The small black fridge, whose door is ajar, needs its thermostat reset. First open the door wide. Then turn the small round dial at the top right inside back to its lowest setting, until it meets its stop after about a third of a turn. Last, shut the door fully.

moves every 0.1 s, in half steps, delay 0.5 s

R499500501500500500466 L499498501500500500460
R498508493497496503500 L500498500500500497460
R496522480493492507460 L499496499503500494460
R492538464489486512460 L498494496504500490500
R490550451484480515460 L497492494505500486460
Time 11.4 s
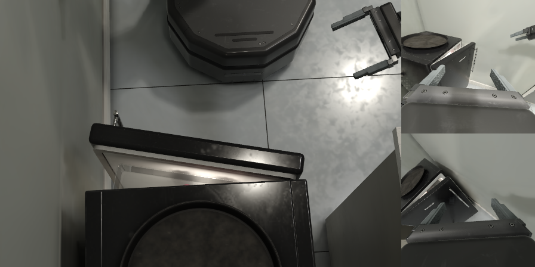C573 R437824441467558425424530557110e458782554 L569819395409527468467498594110e609783481

R493556442484476515460 L497492494505500483460
R495554439488474516460 L497492494505500483460
R497544446494474513472 L498494496505498486460
R501532457498476509500 L498492496504498490460
R501524463499480507500 L500492497504500490468
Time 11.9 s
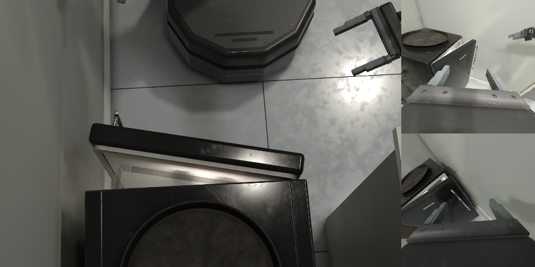C573 R435831434470551419417528549093e456783551 L569818394411533469467498594082e609783481

R501524457499480507500 L500492497504500487500
R502528450503476508500 L500492497505498486500
R503526446506474508500 L500492497504498487500
R503520452509476508500 L499492499504500487500
R503516457512480508500e482500446 L499492499504500487500e494496492
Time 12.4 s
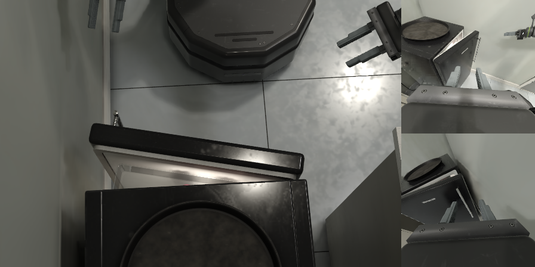C573 R435843419485541410406521526045e448788536 L569817392416546470465498594030e608783481

R506510454515480508500 L500492500504498487500
R507510442519476512500 L500492500505498486500
R506502427525476514500 L500486497503498484500
R509502433526480513500 L500490497503498484500
R510498450522484512500 L501490499504498487500
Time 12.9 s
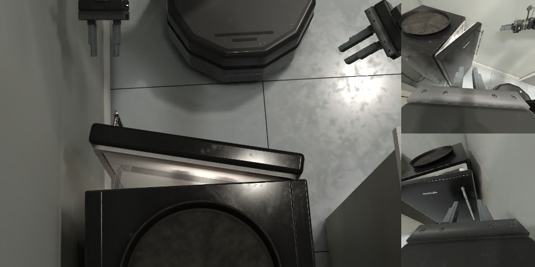C573 R436848405501544410401513505044e442788519 L569814390423558472465499593020e607782480

R507494466516490512500 L503490500504498490500
R505492483509496508500
L500496503500500497500
hold
hold
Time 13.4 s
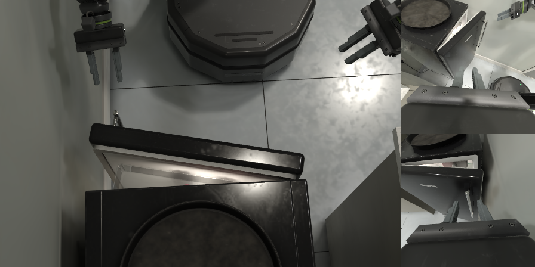C573 R438851389512561422401503487044e438788501 L568813389433569473462500593020e604783478

hold
hold
hold
R503496503 L502498504
R503496503500498500500
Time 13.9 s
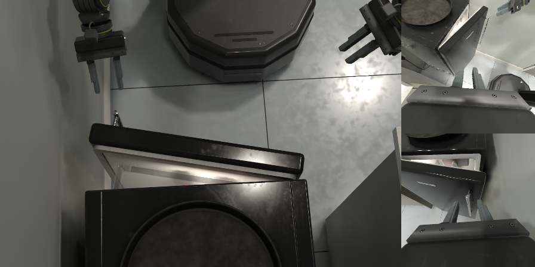C573 R439850385512566426401500484044e439788495 L569812389436572473462501592020e603783477

hold
R500498503500500500500
hold
L500500503
R501502501 L500504503
R501510501e500512494 L500510503e500512497
R500518500e500524494 L500518503e501524496
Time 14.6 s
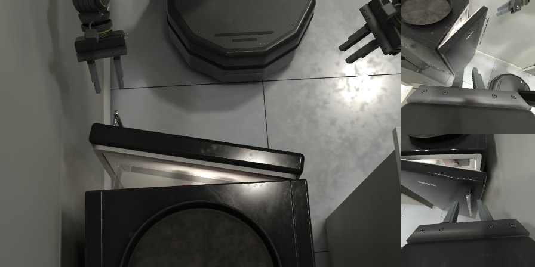C573 R439850385512566426401500483044e438788495 L569812389436572473462501592020e603783477

R499528501e498532496 L500526503e501530496
R500532503e501536496 L501534501e501534496
R500540503e503540494 L501542501e500538497
R501548501e502540491 L500548503e500540497
R501548501e504540490 L500548503e497540497
R500544503e501540493 L501544501e500538497
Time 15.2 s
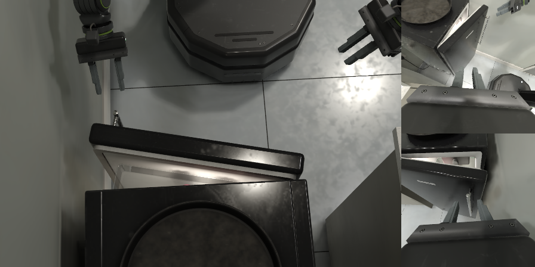C573 R439853385512566426401500483044e438792495 L569815390436572473462501592020e603787477

R500538503e501540496 L501538501e500538497
R501536501e501540496 L500538503e500538497
R501538501e501540493 L500538503e500538497
R500536500e500540494 L500536503e500538497
R499538501e500540494 L501538501e500538494
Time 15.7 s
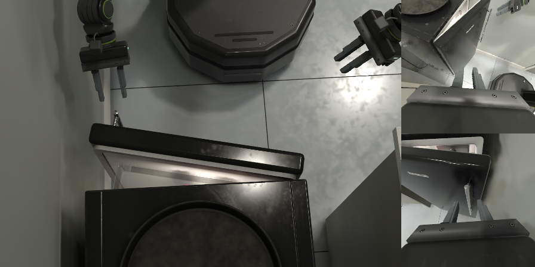C573 R439866386512566426401500483044e439803494 L569828390436572473462501592020e603799477

R500538503e500540497 L501538501e501538496
R501538501e501540496 L500540503e498538496
R501538501e501540496 L500538503e498538496
R501536501e501540496 L500536503e498538496
R500538503e501540496 L500538500e498538496
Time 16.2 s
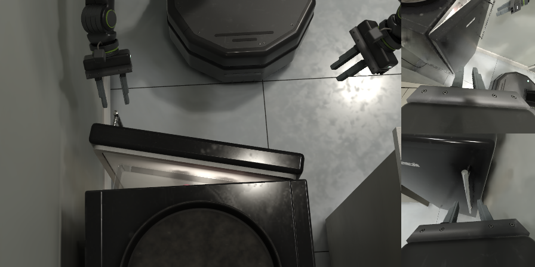C573 R439877385512566426401500483044e439815494 L569839390436572473462501592020e603810477

R500538503e501540496 L501540501e498538496
R500536503e501540496 L500536503e500538497
R500538500e500538494 L500538503e500538497
R500538500e500540494 L501538501e500538497
R501538501e501540496 L501538501e500540497
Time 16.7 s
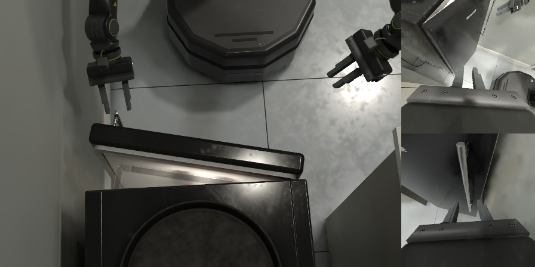C573 R439887385512566426401500483044e439824494 L569849390436572473462501592020e603819477

R500538503e500540497 L501538501e500538497
R500538503e501540496 L500540503e498538496
R500536503e501540496 L499538501e498538496
R501538501e501540496 L499538501e498538496
R500538500e500540494 L501538501e500538497
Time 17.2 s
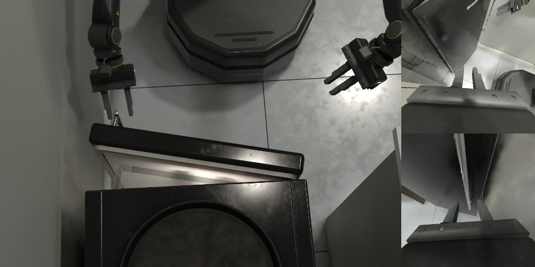C573 R439900385512566426401500483044e439837494 L569862390436572473462501592020e603832477

R500536500e500540494 L501538501e500538497
R501536501e500540497 L501538501e500538497
R501538501e501540496 L500538503e500540497
R500536503e500540497 L500536503e500540497
R499530501e499540499 L500530503e501538496
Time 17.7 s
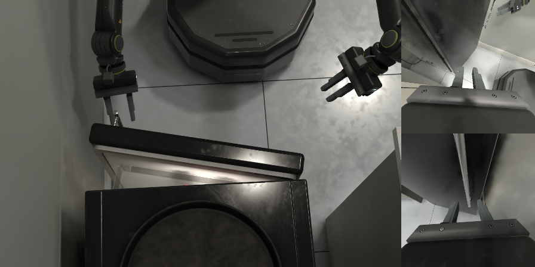C573 R439910386512566426401500483044e439846494 L569872390436572473462501592020e603841477

R500522500e497534500 L500522500e501532496
R501514501e500522497 L500514500e501520496
R500506503e500508497 L501508501e500508497
hold
R501500501 L500500503
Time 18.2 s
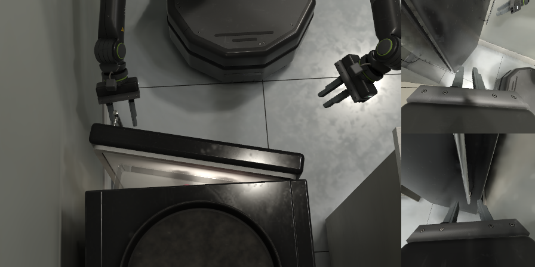C573 R439922386512566426401500483044e439859494 L569884390436572473462501592020e603855477

hold
hold
R505504483
R508510464500502500500
R510514450
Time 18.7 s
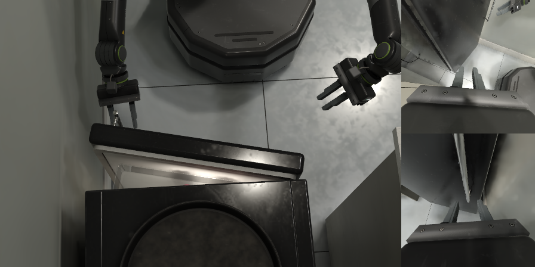C573 R439924386512566426401500483044e438862495 L569886390436572473462501592020e603857477

R510514447500502500460
R508512456500504500460
R506508470500502500460
R504502487
R501498499500500500470
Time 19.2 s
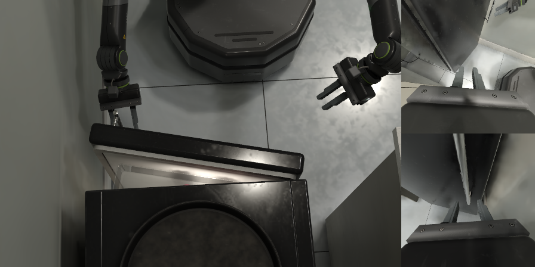C573 R440926380512566426401500484044e441861486 L569886390436572473462501592020e603857477

hold
hold
hold
hold
hold
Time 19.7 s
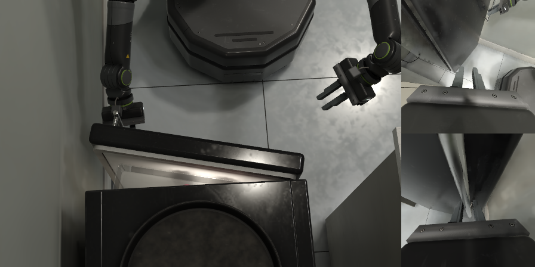C573 R442929371511566426401500485015e444859477 L569886390436572473462501592020e603857477

R507498522500498500500
R515498546500494500500
R529498572500490500500
R539498589500488500500
R546498593500488500500
R550498591500488500500
R555498588500490500500
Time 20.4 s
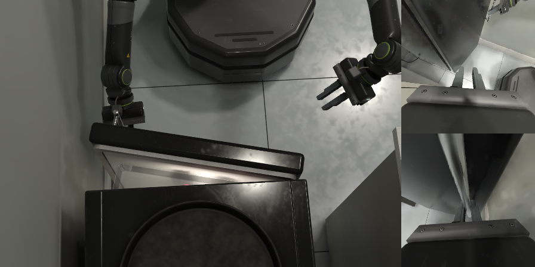C573 R443929374511566426401500485012e443861482 L569887390436572473462501592020e603857477

R560498586500488500500
R565498583500486500500
R569498579500486500500
R573498574499486499500
R574498570496488499500
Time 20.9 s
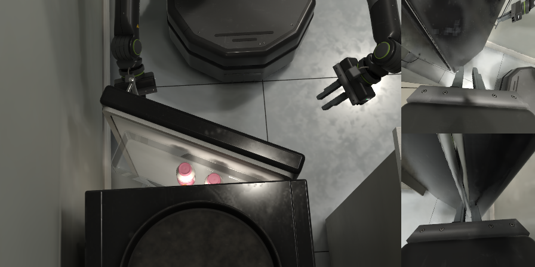C573 R454929397517566427403500476012e448866508 L569886390436572473462501592020e603857477

R580498567493490496500
R580496561491492495500
R565496545493494496500
R544496529494496497500
R522498512
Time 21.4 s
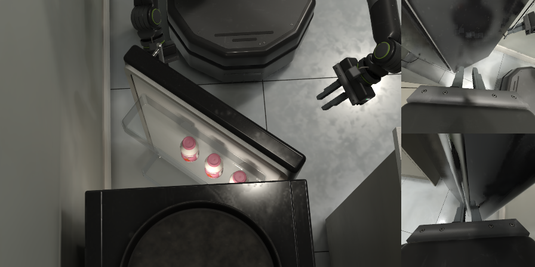C573 R469929418525566429406500467012e457866525 L569886390436572473462501592020e603857477

R507498501
R501498499
hold
R501498499499500499524
hold
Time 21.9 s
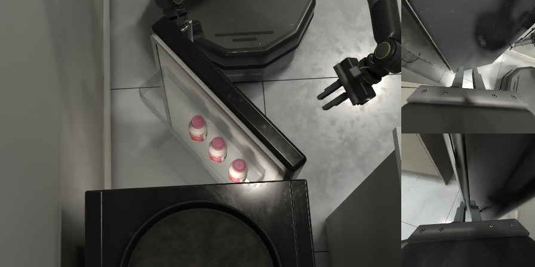C573 R487929432530561427408500462012e474863538 L569887390436572473462501592020e603857477

R500496500
R500496500500500500500
R499496501
hold
R497502506
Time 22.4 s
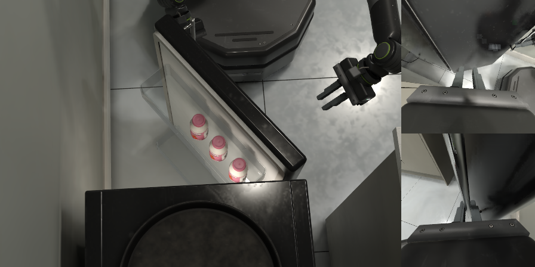C573 R488929433531560426408500461012e474863539 L569887390436572473462501592020e603857477

R494512519504500496500
R488524537510500492500
R475534555514502491500
R464540561515502489496
R447540544516502488500
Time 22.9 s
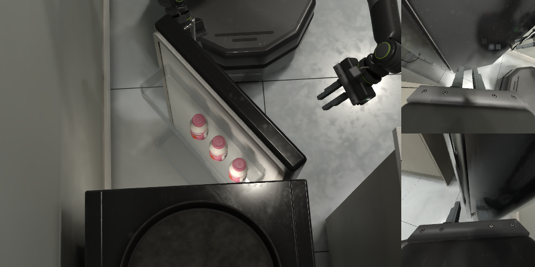C573 R488928433531560426408500461036e474863539 L569886390436572473462501592020e603857477

R432536519516504488490
R424528491514504488500
R423522471511504488492
R427514458509504490500
R431510451511504491500
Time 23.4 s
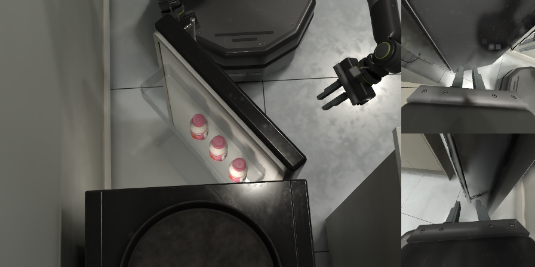C573 R483935444535564432408510463036e468862543 L569887390436572473462501592020e603857477

R438508444511504491500
R446504438509504490500
R458500430509504487500
R475498426511502485500
R505494437512500478500
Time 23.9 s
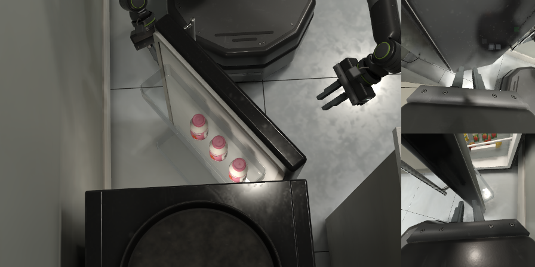C573 R463943440540568439409525468020e448863533 L569887390436572473462501592020e603857477

R532490456513496474500
R545492489512494478500
R549496520509494484500
R549500539506494487500
R548500543504492490500
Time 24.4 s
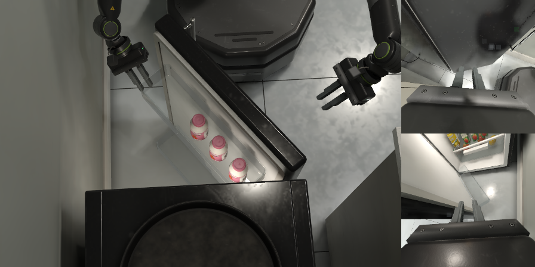C573 R450944422547569444412539474020e437863510 L569886390436572473462501592020e603857477

R549500547504492490500
R557500554505492488500
R563498559505492488500
R571498561505492488500
R577500561505492488500
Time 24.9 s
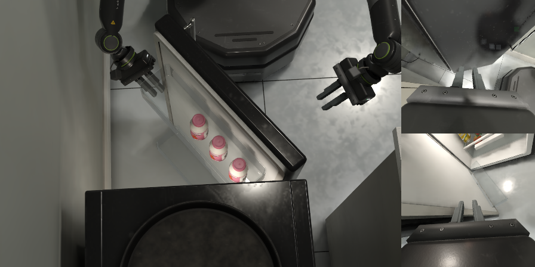C573 R463943421562563454423558475019e440864505 L569886390436572473462501592020e603857477

R584500559506490487500
R586498556508492488500
R589498551508492488500
R590498546508492488500
R591498542507492490500
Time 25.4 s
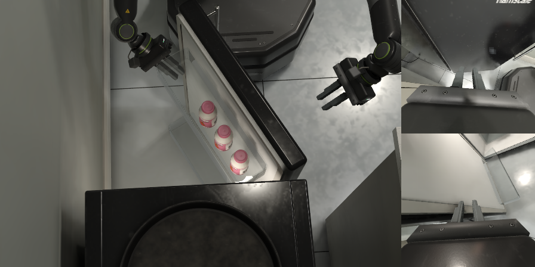C573 R480943437572558462431567472020e449866516 L569886390436572473462501592020e603857477

R594500536507492490500
R595500532507494490500
R588498525507494490500
R576498520507494493500
R559498513504496496500
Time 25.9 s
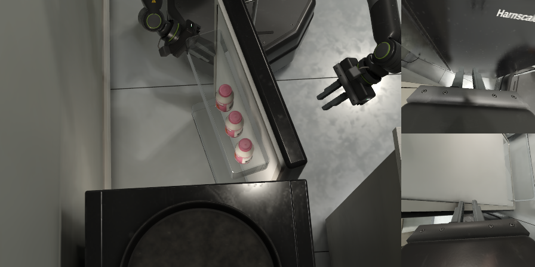C573 R504943451581552472441576473020e463867522 L569887390436572473462501592020e603857477

R540498509503498497500
R519498503
R504498501
hold
hold
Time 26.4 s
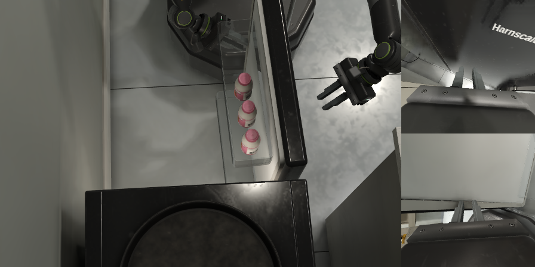C573 R526943457586547479449582474020e475867522 L569887390436572473462501592020e603857477

hold
hold
R497500500
hold
R497500500
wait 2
R471494506
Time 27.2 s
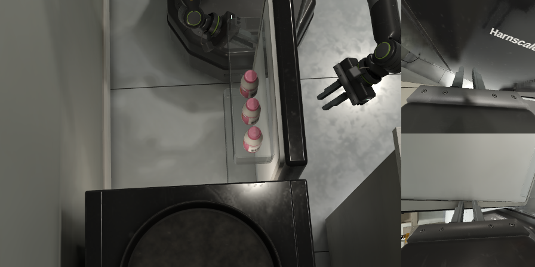C573 R532943458587546480450583475020e478867521 L569887390436572473462501592020e603857477

R440488510501500499500
R420482511503504494500 L499498501
R408474509502510489500
R404466502505516483500
R409460488509520478506
R425458470509524475500
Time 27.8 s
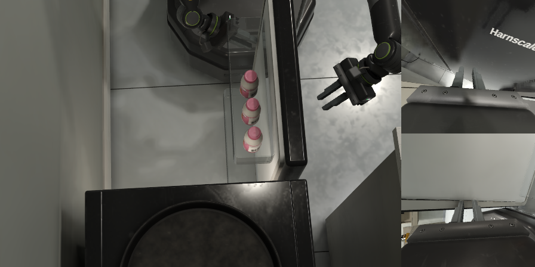C573 R527943459586546480450583475020e474867523 L569887390436572473462501592020e603857477

R442456453507526474510
R454456440506526476500
R463456434506524476515
R468456428507524474500
R472456424507524474504
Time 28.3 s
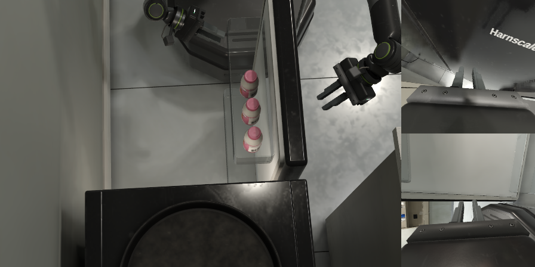C573 R504935459589537473458589484020e459866528 L569887390436572473462501592020e603857477

R473458422509526475500
R475458421509526475504
R477456420506524476500
R479456419506524476500
R477458418507526474500
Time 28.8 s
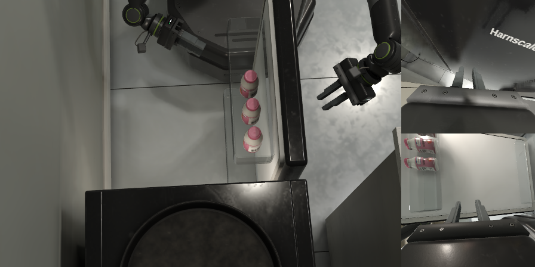C573 R491922440586516452481598500039e450866521 L569887390436572473462501592020e603857477

R477460418507526474500
R477458415506524476500
R479458413506524476500
R479458416507524474500
R479460416507524474500
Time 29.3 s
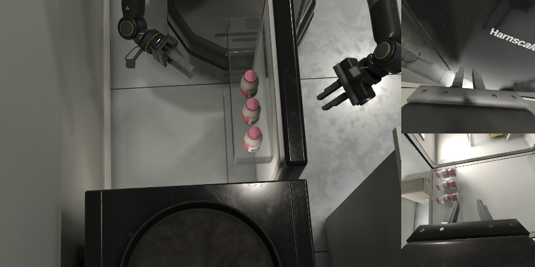C573 R485912420576503435503600508043e449866514 L569887390436572473462501592020e603857477

R476460416507524474500
R476458416507524474500
R477458418507524474500
R477458418507524474500
R476456416510522474500
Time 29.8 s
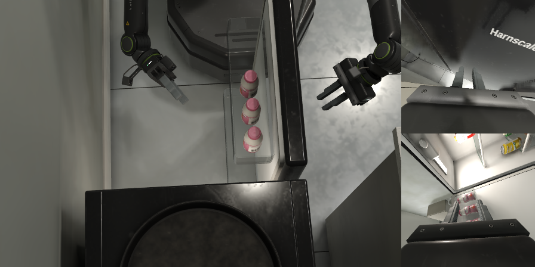C573 R479900396559491419530595511043e451866502 L569887390436572473462501592020e603857477

R475456418510522474500
R475456421510522474500
R476456419510522474500
R475452418511520473500
R475452423511518473500
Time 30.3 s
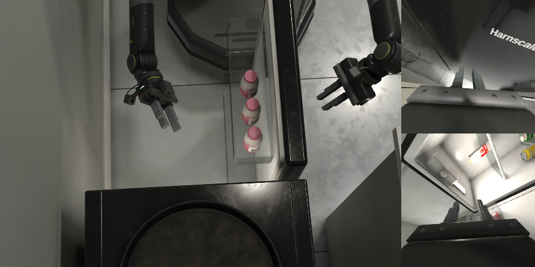C573 R472889372536485408555583508043e454865488 L569887390436572473462501592020e603857477

R479460440512514478500
R487470458509510484500
R492484479
hold
R499498501500500500500
